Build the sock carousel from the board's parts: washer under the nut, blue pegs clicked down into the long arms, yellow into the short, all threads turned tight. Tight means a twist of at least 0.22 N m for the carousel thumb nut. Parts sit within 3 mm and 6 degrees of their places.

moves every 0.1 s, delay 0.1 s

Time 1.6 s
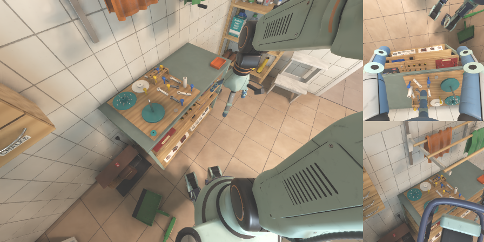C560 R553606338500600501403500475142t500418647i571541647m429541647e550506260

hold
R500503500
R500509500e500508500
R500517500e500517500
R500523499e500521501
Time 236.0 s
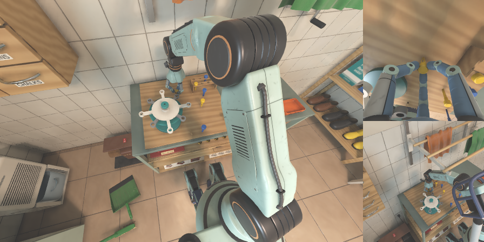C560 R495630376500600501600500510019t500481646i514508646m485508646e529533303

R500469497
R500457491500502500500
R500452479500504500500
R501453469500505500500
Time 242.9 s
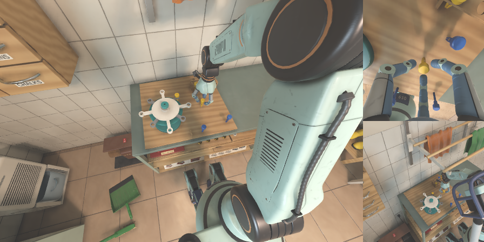C560 R532631359500600502600500509034t500476647i522513646m479512646e545518289

Rt500506500i496498500m504498500
Rt500506500i495497500m505497500
Rt500506500i495497500m505497500
Rt500506500i495497500m505497500
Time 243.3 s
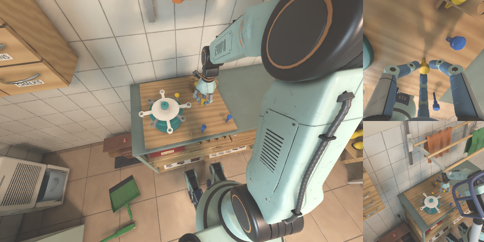C560 R532631359500600502600500509022t500483647i518510647m483510647e545518289

Rt500502499i497498499m503498499
Rt500505497i493496496m507496496
Rt500508495i489493493m511494493
hold
hold
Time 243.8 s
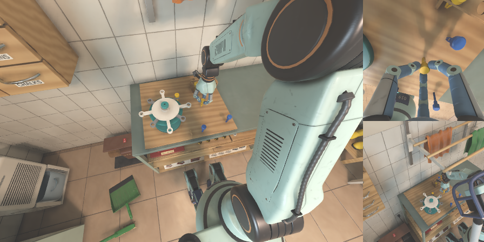C560 R532631359500600502600500509019t500484646i517510646m485509646e545518289

Rm510495495
R500498500
R500491500
R499481499500499500500
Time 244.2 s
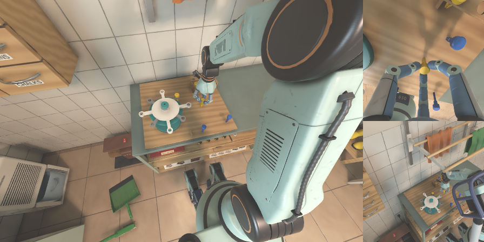C560 R532630359500600502600500509019t500484646i517509646m485509646e545518288

R493466492500497500500
R486454483500494500500
R479453471500491500500
R473456463500489500500
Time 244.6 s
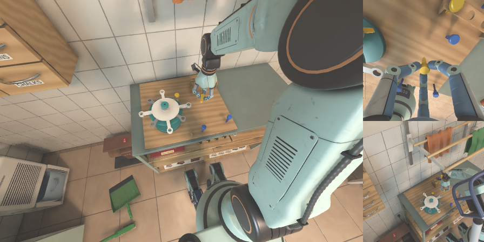C560 R528614353500600502599500516019t500484646i517509646m485509646e546511275

R468463458499487500500
R466469455499486500500
R465478453499485500500
R466486455499486500500
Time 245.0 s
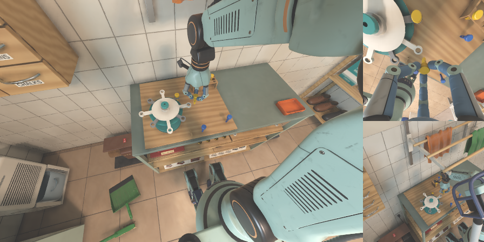C560 R514599335500600503594499535019t500484646i517509646m485509646e550506259

R475494467498490501500
R484500479498493501500
R492502489
hold
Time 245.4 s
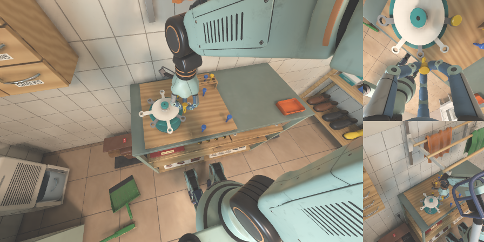C560 R504597322499600502588499548019t500484646i517509646m485509646e553505255

hold
hold
R500505498501500500500t500510495i487493494m512493494
R499510496502500500500t500515492i480489489m519489489
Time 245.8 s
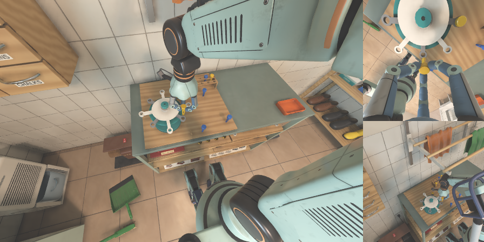C560 R504597321499600502588500548019t500484646i517509646m485509646e553505255

R499510497t500517491i478488487m521488487
R500508499
R500509501
R500511500i479487487
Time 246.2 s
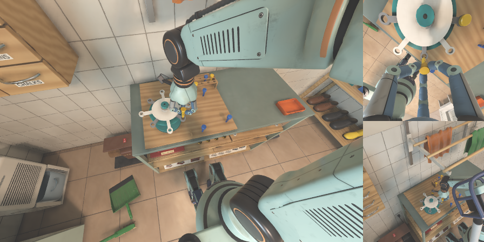C560 R504602321499600503588499548018t500485646i516510646m485508646e553505256

R500513500
R500515500
R500516500501500500500
R500516500
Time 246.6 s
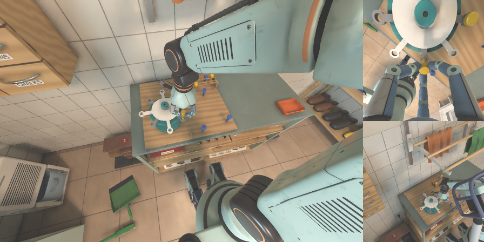C560 R504608321499600503588499548018t500485646i516510646m485508646e551506258

R500514500
R500513500
R501511499
R500510500
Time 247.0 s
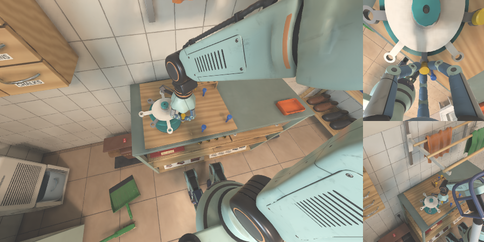C560 R504614321499600504588499548018t500485646i516510646m485508646e549506260

R500509500
R500508500
R501508499
R501511499m521490488
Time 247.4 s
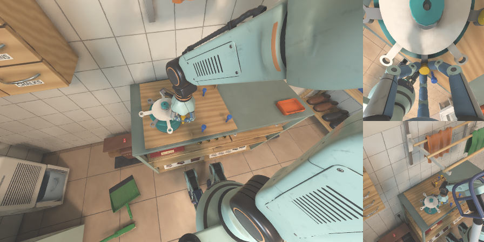C560 R504617321499600504588499548017t500485646i516509646m485508645e548507262

R500511500m521489487
hold
R501506499
R501501499
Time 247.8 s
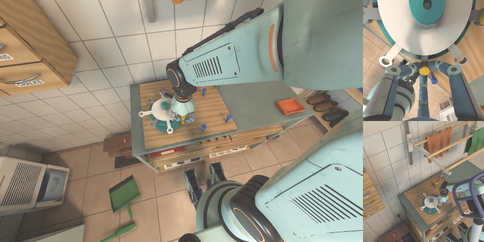C560 R504617321499600505588499548017t500486645i516509646m486508645e548507262

R500499500
R500498500
hold
hold
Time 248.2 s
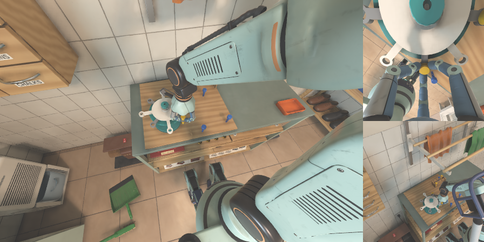C560 R504616321499600504588499548018t500485646i517509646m485508645e549507261

Rt500513494i483490491m516491491
R501498500t500504498i494497497m506497497
R501497500t500499500i501500500m499500500
R500496499t500497500i503502500m497502500
R500490499t500496500i504502500m496503500
R501485500t500492500i505503500m494504501
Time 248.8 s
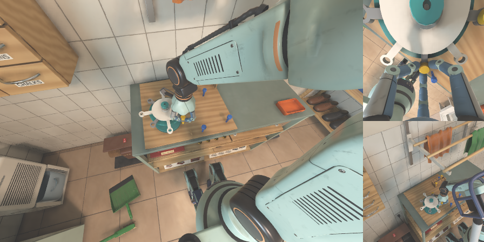C560 R504615320499600504588499548023t500482646i520511647m483509646e550506260

R503485500i502502500m496503501
R508488500499499500500
R522495497499496500500i499500500
R537501495499494500500m499500500
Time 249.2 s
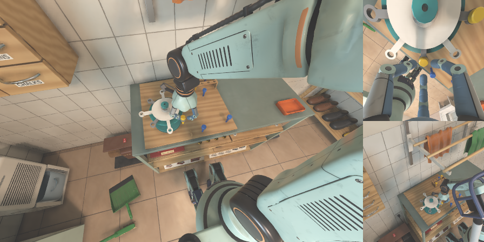C560 R507609320499600503587499549034t500475646i522513646m479512646e553505255

R545508494499494499500
R546516494499494499500
R535527495499495499500
R521534497
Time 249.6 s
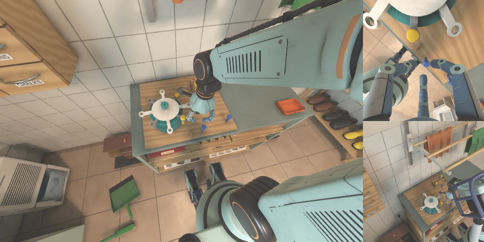C560 R526615318499600502582500557034t500475646i522513646m478512646e553505251

R509529499500499499500
R502519500
R500509500
R500503500
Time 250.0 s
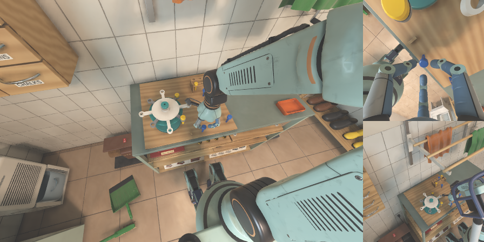C560 R529625317499600502581500558034t500475646i522513646m478512646e551505256

hold
hold
R501507500
R502513499
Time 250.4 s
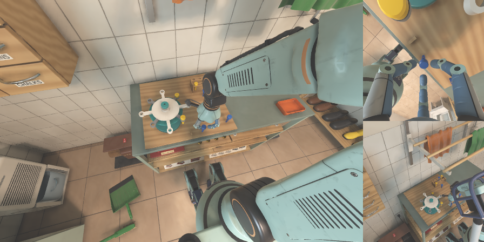C560 R529627317500600502581499558034t500475646i522513646m478512646e551505257

R501514500
R500511500
hold
R500501500
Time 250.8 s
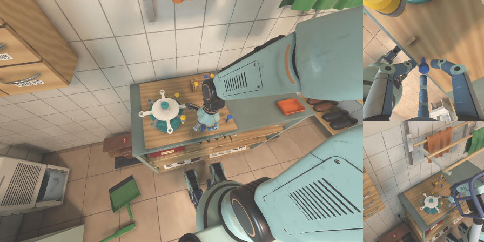C560 R530631317500600502581499558034t500475646i522513646m478512646e550506260

hold
hold
Rt500504500i496498500m504498500
hold
Rt500504500i496497500m504498500
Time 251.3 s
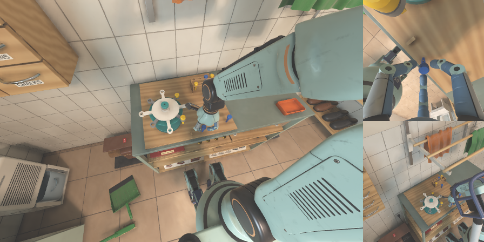C560 R530632317500600502581499558029t500478646i519511647m480511646e550506260

Rt500504500i496497500m504498500
Rt500504500i496497500m504498500
Rt500504500i496498500m504498500
Rt500501500i499500500m501499500
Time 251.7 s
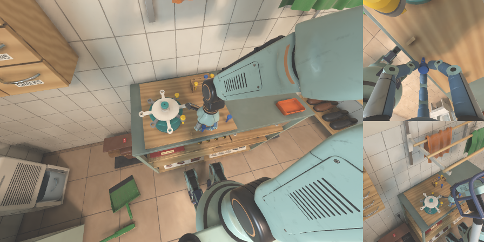C560 R530631317500600502581499558021t500482647i516509647m484510647e550506260

Rt500503498i495497497m505497497
Rt500506497i491495495m509495495
Rt500508496i489494494m511494494
Ri490495495m510495495
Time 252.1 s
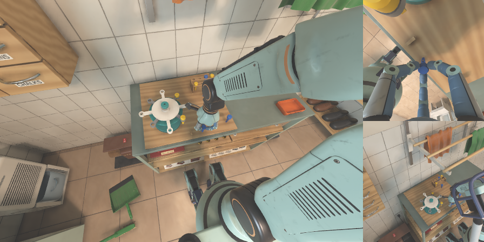C560 R530631317500600502581499558019t500482646i515508646m485509646e550506260

Rt500507497
R500495500
R500487500
R495476506500495500500
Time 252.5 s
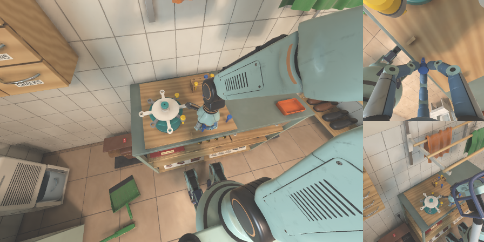C560 R530629317500600502581499558019t500482646i515508646m485509646e551506258

R488464516500487500500
R480457526500480500500
R474456534499474500500
R472459537499471499500
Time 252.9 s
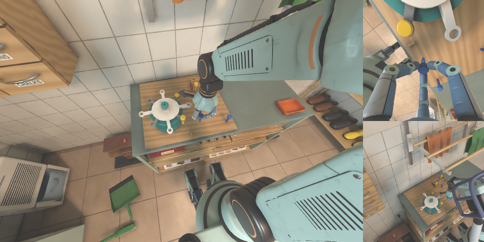C560 R522611328499600502562499579019t500482646i515508646m485509646e551506258

R473462536500472500500
R478470529500477500500
R485482519500484500500
R491492511500491500500
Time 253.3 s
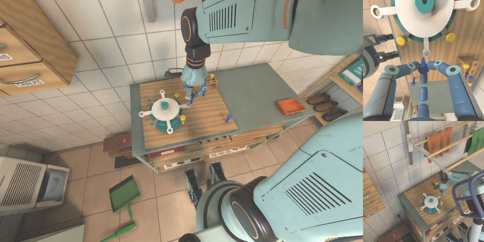C560 R512598340500600501531499595019t500482646i515508646m485509646e547508265

hold
hold
hold
R500508500500500502500t500511495i485492492m515491492
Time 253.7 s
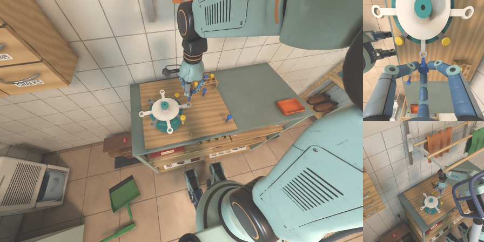C560 R511597341500600501528499596019t500482646i515508646m485509646e547508266

R501515500499500504500t500516492i480488487m520487487
R501515500i479488487
R500513500
R499513499t500516492i480489488
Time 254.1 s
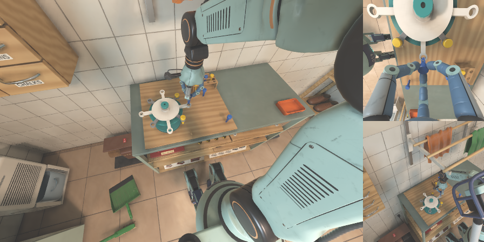C560 R511603341496600500528501596018t500483646i514508646m485508646e546509268

R500515499m520488487
R501516500
R500516500
R500515500
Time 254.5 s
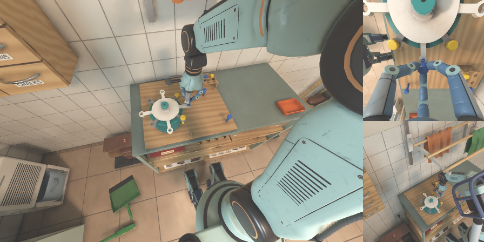C560 R511610341496600500528501596018t500483646i514508646m485508646e545509270

R500513500
R500511500
R500510500
R500508500
